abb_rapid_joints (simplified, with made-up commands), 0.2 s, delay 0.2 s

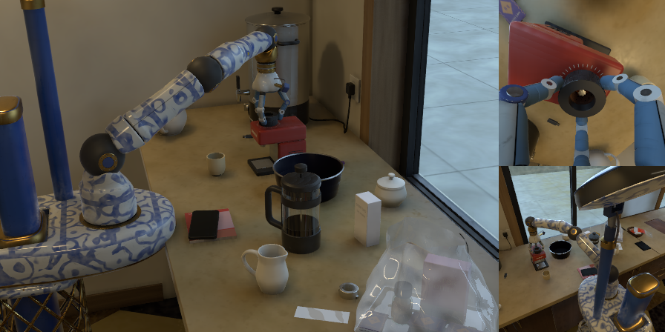R joints -12 59 57 46 -46 90 -124, 577 324 174, 1 0 -100, -99 11 -1, 54, tips 0 -35 146, 31 17 146, -30 17 146. Torso joints 580. Base. Camera 75 -1604 877, 20 89 -40, 97 -23 -4
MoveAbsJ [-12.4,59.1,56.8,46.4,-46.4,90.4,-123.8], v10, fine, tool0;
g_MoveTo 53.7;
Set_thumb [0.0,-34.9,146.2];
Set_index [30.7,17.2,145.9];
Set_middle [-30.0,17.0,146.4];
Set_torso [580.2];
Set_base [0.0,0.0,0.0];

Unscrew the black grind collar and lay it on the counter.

MoveAbsJ [-12.7,59.1,56.6,46.0,-46.2,90.6,-122.7], v10, fine, tool0;
g_MoveTo 57.1;
Set_thumb [0.0,-37.6,146.3];
Set_index [31.7,17.4,146.0];
Set_middle [-31.3,17.1,146.5];
Set_base [-0.1,0.0,0.0];
